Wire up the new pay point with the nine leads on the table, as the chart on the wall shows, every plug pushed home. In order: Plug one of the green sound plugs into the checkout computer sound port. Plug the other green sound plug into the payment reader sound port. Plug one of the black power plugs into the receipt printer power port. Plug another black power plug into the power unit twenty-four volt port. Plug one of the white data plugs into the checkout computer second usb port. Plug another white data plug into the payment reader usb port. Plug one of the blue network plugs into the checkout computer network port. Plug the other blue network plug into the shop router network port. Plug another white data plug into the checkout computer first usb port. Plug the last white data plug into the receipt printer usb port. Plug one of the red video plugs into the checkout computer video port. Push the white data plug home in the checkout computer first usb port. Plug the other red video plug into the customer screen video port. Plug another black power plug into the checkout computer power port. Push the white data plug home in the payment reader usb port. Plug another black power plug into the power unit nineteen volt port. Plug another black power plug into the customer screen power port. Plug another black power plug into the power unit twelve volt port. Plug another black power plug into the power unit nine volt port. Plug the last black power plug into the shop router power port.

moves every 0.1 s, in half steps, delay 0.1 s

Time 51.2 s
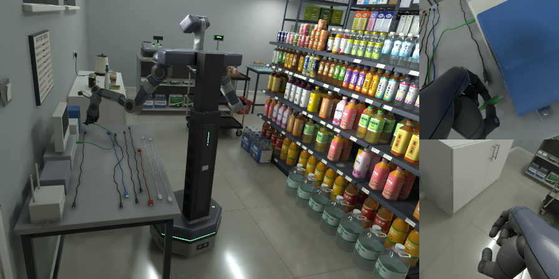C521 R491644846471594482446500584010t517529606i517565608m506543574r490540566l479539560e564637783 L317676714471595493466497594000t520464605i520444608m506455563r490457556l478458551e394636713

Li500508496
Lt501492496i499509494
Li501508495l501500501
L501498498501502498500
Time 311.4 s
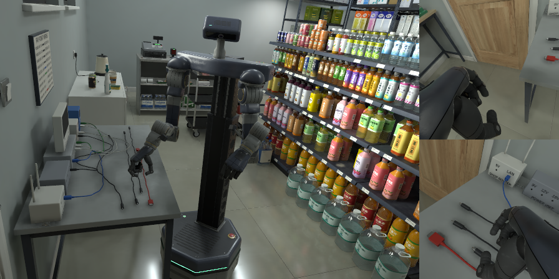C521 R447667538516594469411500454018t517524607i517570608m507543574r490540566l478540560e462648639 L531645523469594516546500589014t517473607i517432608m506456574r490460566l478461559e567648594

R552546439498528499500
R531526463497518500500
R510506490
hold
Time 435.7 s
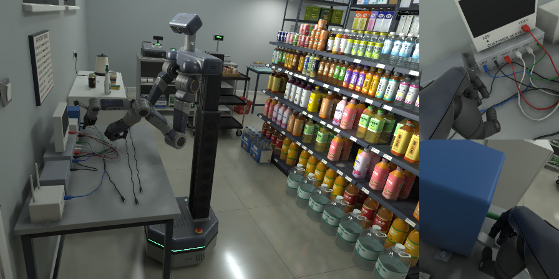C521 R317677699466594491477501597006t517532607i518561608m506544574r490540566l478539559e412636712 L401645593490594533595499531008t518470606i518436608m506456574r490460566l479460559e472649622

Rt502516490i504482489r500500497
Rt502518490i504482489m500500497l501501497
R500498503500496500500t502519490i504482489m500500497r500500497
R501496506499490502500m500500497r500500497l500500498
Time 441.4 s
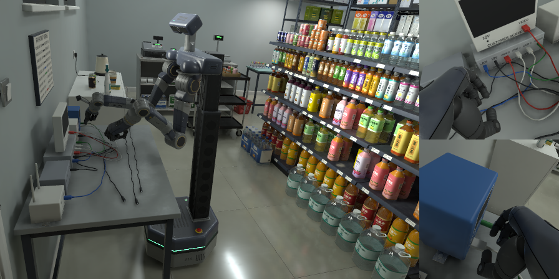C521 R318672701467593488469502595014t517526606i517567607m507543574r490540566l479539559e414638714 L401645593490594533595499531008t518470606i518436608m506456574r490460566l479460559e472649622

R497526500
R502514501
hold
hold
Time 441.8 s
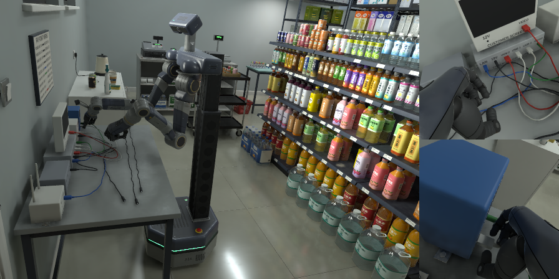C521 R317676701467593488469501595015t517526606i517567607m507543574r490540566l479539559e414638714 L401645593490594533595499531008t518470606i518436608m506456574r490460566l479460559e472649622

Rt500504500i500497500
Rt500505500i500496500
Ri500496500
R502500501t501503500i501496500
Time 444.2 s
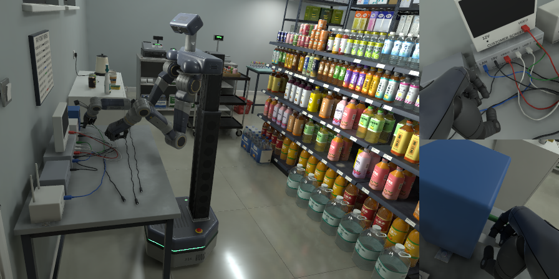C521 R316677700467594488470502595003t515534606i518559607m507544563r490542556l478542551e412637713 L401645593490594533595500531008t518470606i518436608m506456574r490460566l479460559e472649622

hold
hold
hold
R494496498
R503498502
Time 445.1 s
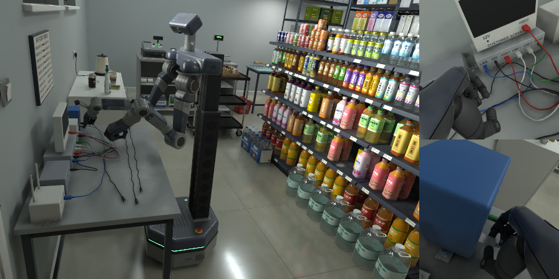C521 R316677700466593487469502595003t516534606i518559607m507545563r490543556l478542551e413638714 L400645593490594533595499531008t518470606i518436608m506456574r490460566l479460559e472649622

hold
hold
R498498499t504523484
R492498497t503518489i504482489
Rt501507497i501493497
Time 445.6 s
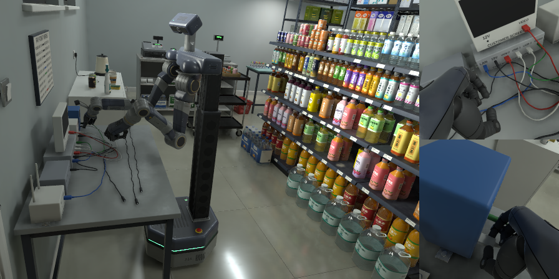C521 R316677700467594488469502595003t516534606i518559607m507545563r490543556l478542551e413637714 L401645593490594533595499531008t518470606i518436608m506456574r490460566l479460559e472649622

R494498498t501499500i500500501
Rt501497500i500501500
Rt501496501i500502499
Rt501496500i500503499
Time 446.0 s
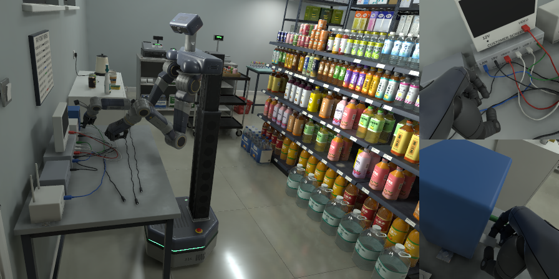C521 R315676700466593487469502595007t516532606i518561608m507545563r490543556l478542551e412637713 L401645593490594533595499531008t518470606i518436608m506456574r490460566l479460559e472649622

Rt501494500i500506499m500499505r500498504l501498502
Rt501497500i499505500m500500506r500499503l501498505
Rm500500506r500498507l500499504
Rm500500506r500499504l500499503
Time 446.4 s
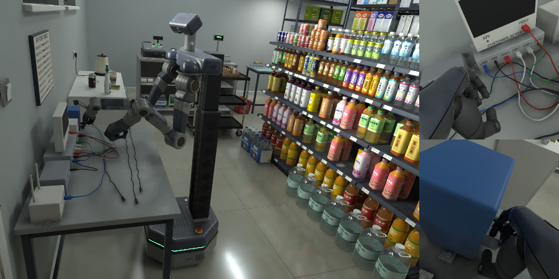C521 R315676700467593487469502595014t517526606i517567607m507545568r490542559l479540554e412637713 L401645593490594533595499531008t518470606i518436608m506456574r490460566l479460559e472649622

R502496501r500500504
R505486504m500499504r500500502l500500502
R511472505r500500502l500500502
R519466508r500500502
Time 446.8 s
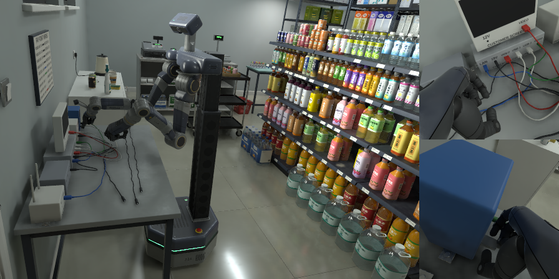C521 R316674700467593487469502595014t517527607i517568607m507544574r490541564l478539557e413637714 L401645593490594533595499531008t518470606i518436608m506456574r490460566l479460559e472649622

R523466509r500500502l501500502
R515480506r500499501
Rr500499501
R502500501
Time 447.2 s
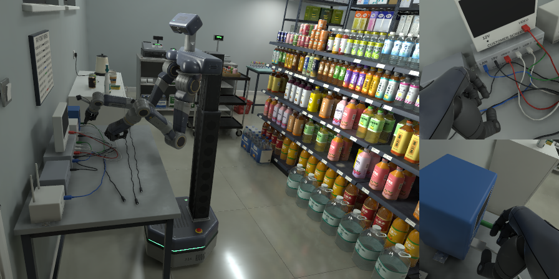C521 R319669701466593487469502595014t517527607i517568607m507544574r490541566l479539559e415639714 L401645593490594533595499531008t518470606i518436608m506456574r490460566l479460559e472649622

hold
R505496504
R521486508500496500500
R537476514500490500500
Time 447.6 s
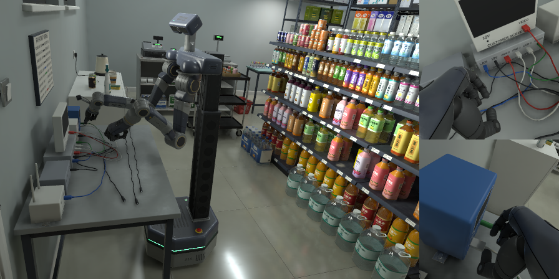C521 R319668702467593487469502595014t517527607i517568607m507544574r490540566l479539559e416640715 L401645593490594533595499531008t518470606i518436608m506456574r490460566l479460559e472649622

R539474518500480500500
R535478520500472500500
R532480518500468500500
R527482517500464500500
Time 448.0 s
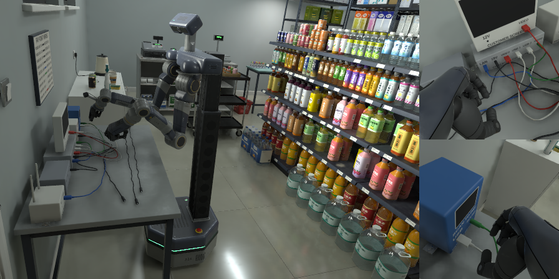C521 R328663705469593482453502588014t517527607i517568607m507544574r490540566l479539559e425645721 L401645593490594533595499531008t518470606i518436608m506456574r490460566l479460559e472649622

R527482517502462501500
R529482518502462501500
R530480517500464500500
R529480518500464500500
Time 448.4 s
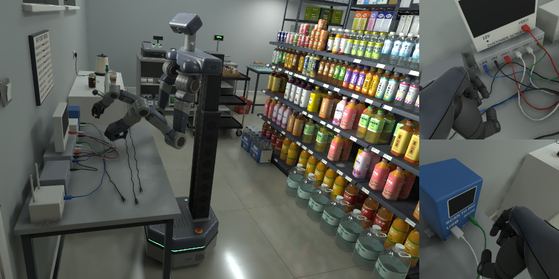C521 R334660708475594475430501572014t517527607i517568607m507544574r490540566l479539559e432648727 L401645593490594533595499531008t518470606i518436608m506456574r490460566l479460559e472649622

R527482517500464500500
R527482517500464500500
R527482517500464500500
R529482518500462500500
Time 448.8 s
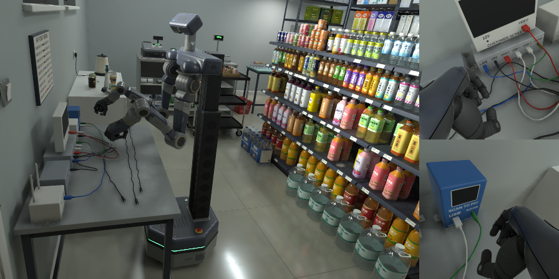C521 R340655712483594469413501550014t517527607i517568607m507544574r490540566l479539559e438649730 L401645593490594533595499531008t518470606i518436608m506456574r490460566l479460559e472649622

R529482518500462500500
R528482515500464500500
R528482515500464500500
R528480515502462501500
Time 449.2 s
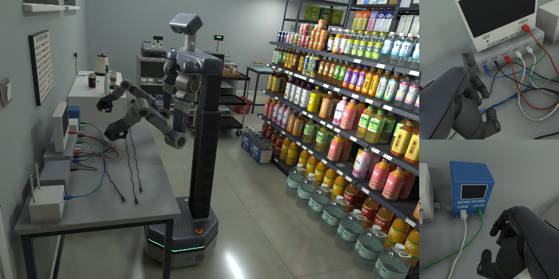C521 R346652715492594466403501524014t517527607i517568607m507544574r490540566l479539559e439650732 L401645593490594533595499531008t518470606i518436608m506456574r490460566l479460559e472649622

R527480517502462501500
R527480517500464500500
R528482515500464500500
R528482515500462500500
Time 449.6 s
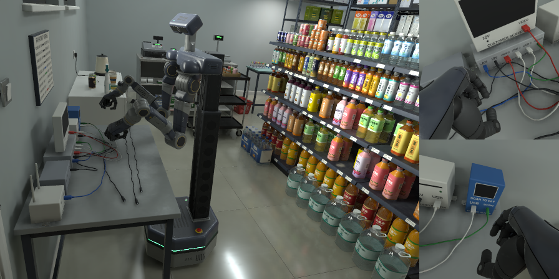C521 R352648718501594465400500496014t517527607i517568607m507544574r490540566l479539559e437649732 L401645593490594533595499531008t518470606i518436608m506456574r490460566l479460559e472649622

R528480515500462500500
R527482514500466500500
R516488509500480500500
hold
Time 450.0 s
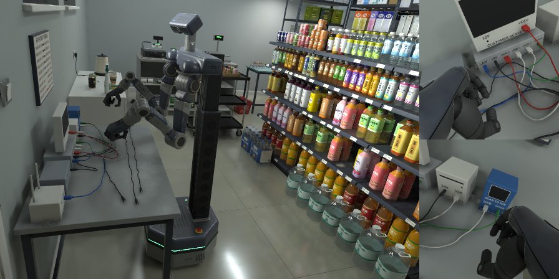C521 R358644721509594467404499470014t517527607i517568607m507544574r490540566l479539559e432648733 L401645593490594533595499531008t518470606i518436608m506456574r490460566l479460559e472649622

hold
R503500500
hold
B501505505
B502515513
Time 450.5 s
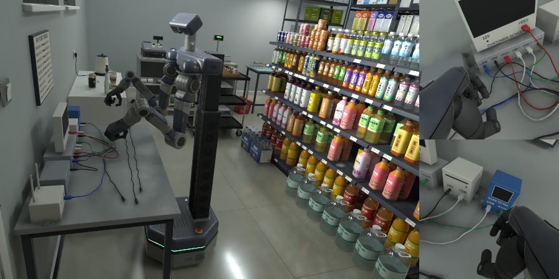C521 R358644721510594467405499470014t517527607i517568607m507544574r490540566l479539559e432648732 L401645593490594533595499531008t518470606i518436608m506456574r490460566l479460559e472649621

R502498497 B504526522
B505535530
B506544538
B506551544
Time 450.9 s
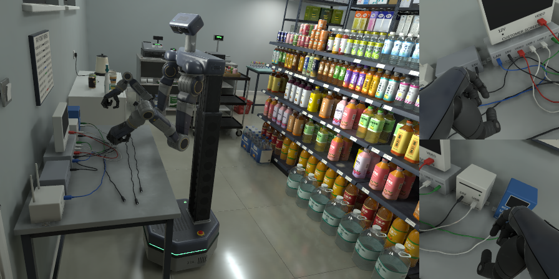C521 R358644699512594468407499463014t517527607i517568607m507544574r490540566l479539559e431648713 L410645575488594532592499538008t518470606i518436608m506456574r490460566l479460559e481649606

B507557549
B507562553
B508565556
B508566557
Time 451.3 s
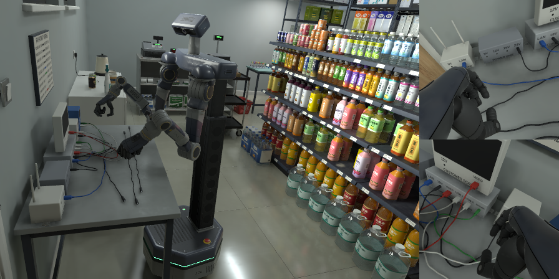C521 R364644655517594470414500449014t517527607i517568607m507544574r490540566l479539559e434648678 L435645539483594529585499552008t518470606i518436608m506456574r490460566l479460559e500649580

B507566557
B507563555
B507559551
B506554546
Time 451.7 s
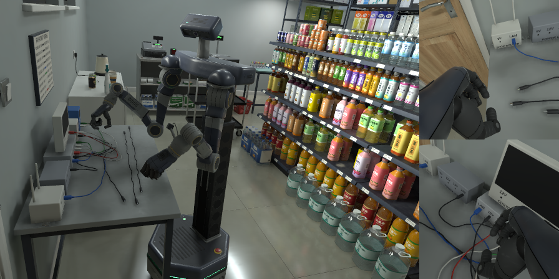C521 R379644606522594474424500435014t517527607i517568607m507544574r490540566l479539559e443648643 L469645505478594527575499566008t518470606i518436608m506456574r490460566l479460559e525649557

B506547540
B505538533
B504529525
B503519517
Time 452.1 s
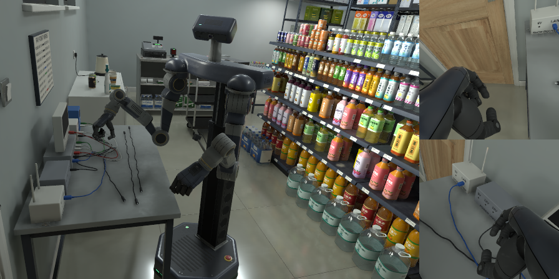C521 R394644575525594477432500427014t517527607i517568607m507544574r490540566l479539559e452648621 L494645485475594524567499574008t518470606i518436608m506456574r490460566l479460559e542649545

B502508508
hold
hold
hold
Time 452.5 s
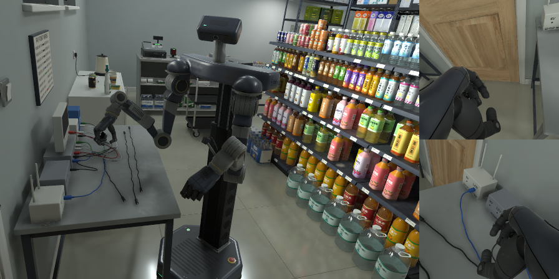C521 R396644571525594477434499425014t517527607i517568607m507544574r490540566l479539559e453648619 L499645482474594523566499575008t518470606i518436608m506456574r490460566l479460559e545649544

hold
hold
hold
hold
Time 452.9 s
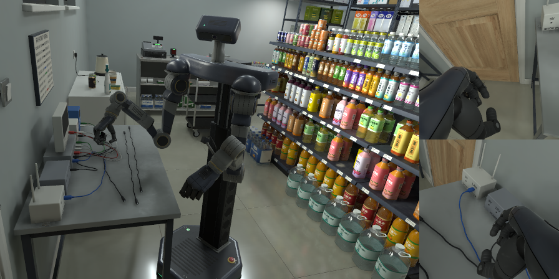C521 R397644571525594477434499425014t517527607i517568607m507544574r490540566l479539559e453648619 L499645482474594523566499575008t518470606i518436608m506456574r490460566l479460559e545649544

hold
R519520474500506500500t500501499i500499500
R537540445500510500500t501507497i501494498m500500498r500500498l500500499
R546546437500512500500t500503499i500498499m499500500r500500499l500499500
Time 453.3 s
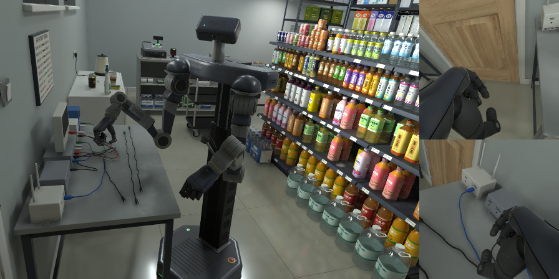C521 R399647567525594476432500427013t517527606i517567607m507544574r490540566l479539559e458649621 L498645482475594523566499575008t518470606i518436608m506456574r490460566l479460559e545649544

R546546437498512499500t501508498i501493498m500500498r500500498l500500498
R543546437497512500500t500497502i500502502m500500501r500500501l500500501
R543548437499512502500
R543548437500512500500
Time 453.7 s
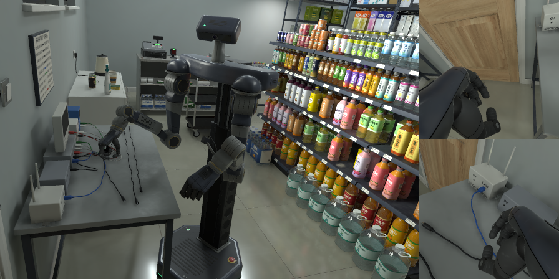C521 R408657552523594474425500433007t518532606i518563607m506543573r490540565l479539559e467650627 L499645482475594523566499575008t518470606i518436608m506456574r490460566l479460559e545649544

R543546437498512499500
R544546438498512499500
R544546438500512500500
R543546437499512502500
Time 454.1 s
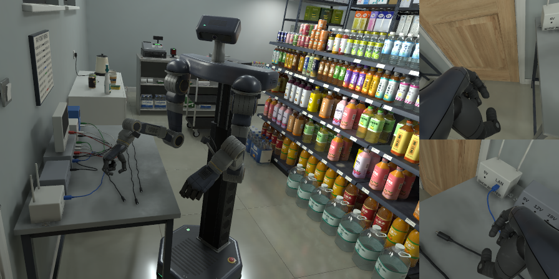C521 R418668538522594472420501440011t518528607i518566608m506544574r490540566l478539560e467650629 L499645482475594523566499575008t518470606i518436608m506456574r490460566l479460559e545649544

R539542442497512500500
R525526466
hold
hold
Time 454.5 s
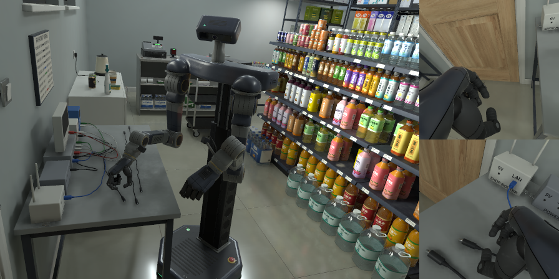C521 R424675528520593470416500445011t518528607i518566608m506544574r490540566l478539560e466650627 L499645482475594523566499575008t518470606i518436608m506456574r490460566l479460559e545649544

R500498503
R503502500
R511518485500502500500
R518534476
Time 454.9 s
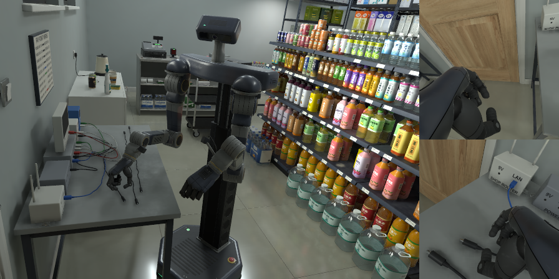C521 R424676527519593470416500446011t518528607i518566608m506544574r490540566l478539560e466650627 L499645482474594523566499575008t518470606i518436608m506456574r490460566l479460559e545649544

R517540480
R510536490
R505528496
R502522501
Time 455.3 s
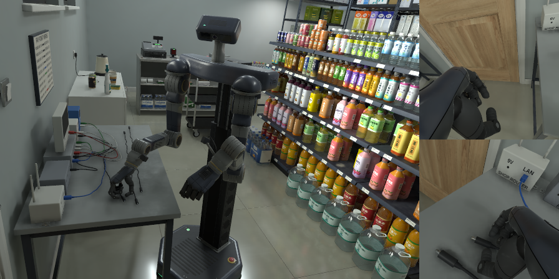C521 R427684523519593470416500446011t518528607i518566608m506544574r490540566l478539560e466650626 L499645482474594523566499575008t518470606i518436608m506456574r490460566l479460559e545649544

R500516503
Rt499505500i500495500
Rt499504501
hold
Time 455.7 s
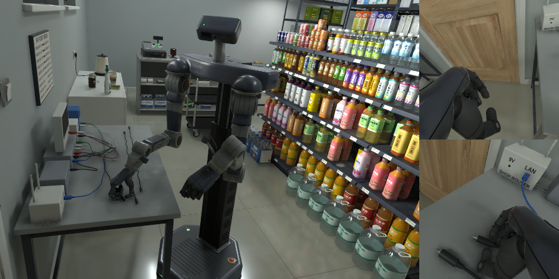C521 R427685523519593469416499446008t518530605i518563607m506544574r490540566l478539560e466650626 L499645482474594523566499575008t518470606i518436608m506456574r490460566l479460559e545649544

Rt499502501i500496501
Ri500496501
Rt499502501i500496501
Rt499503501i500496501
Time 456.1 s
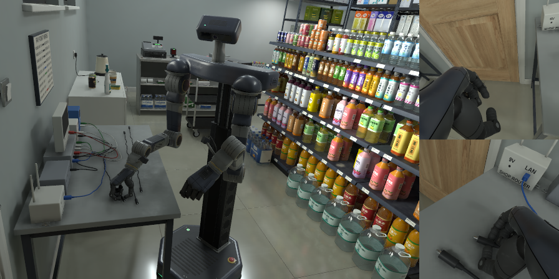C521 R427685522519593469416499446003t518533605i518559607m506544574r490540566l478539560e466650626 L499645482474594523566499575008t518470606i518436608m506456574r490460566l479460559e545649544

Rt499502501i500498501
Rt500505498i501495497m500500499r500500499l500500499
Rt501513493i503488492m500500497r500500497l501500497
Rt502518490i504484489
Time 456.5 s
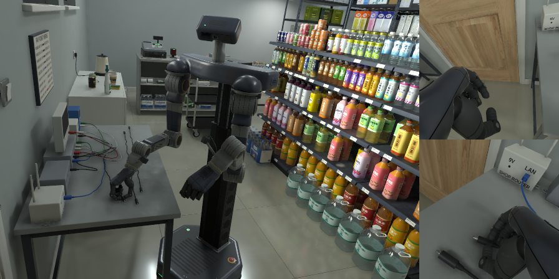C521 R427685522519593469416499446000t519535605i519557607m506544573r490540566l478539559e466650626 L499645482474594523566499575008t518470606i518436608m506456574r490460566l479460559e544649544

Ri503485491m500500497r500500497l501501497
R501508506t501517491i503484491m500500497r500500497l501500498
R501500506m500500497r500500497l500500498
R501488506m500500497r500500497l500500498
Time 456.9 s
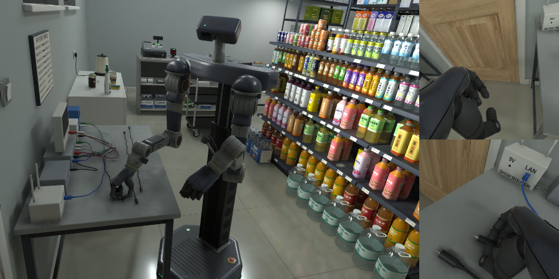C521 R427685523519593469416499446000t519536605i519557606m507544569r490540562l479540555e466650626 L499645482474594523566499575008t518470606i518436608m506456574r490460566l479460559e545649544

R502470504
R500450503t501513493i502487492m500500497r500501497l500501498
R500440503t500509496i501491495m500500497l500501498
R500452503t500506497i501493496m500500497r500501497l500501498
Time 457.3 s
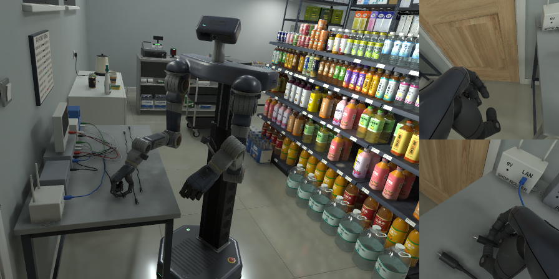C521 R427677523519593469416500446000t518536605i519556607m507544566r490540558l479540553e465650625 L499645482474594523566499575008t518470606i518436608m506456574r490460566l479460559e545649544

R502478501m500501497l500501498
R500494500t501507496r499501499
hold
hold
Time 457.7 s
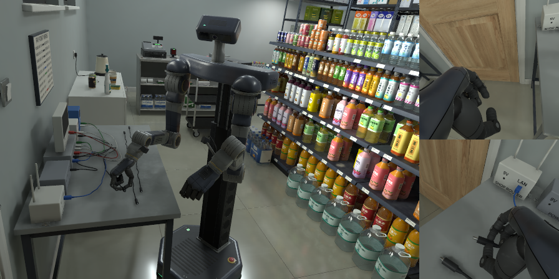C521 R427673523519593470416500446000t518535606i519556607m507545563r490541556l478541551e464650624 L499645482474594523566499575008t518470606i518436608m506456574r490460566l479460559e545649544

Rr500502499
R499498504500502500500
R488492513500516500500
R476486522500528500500
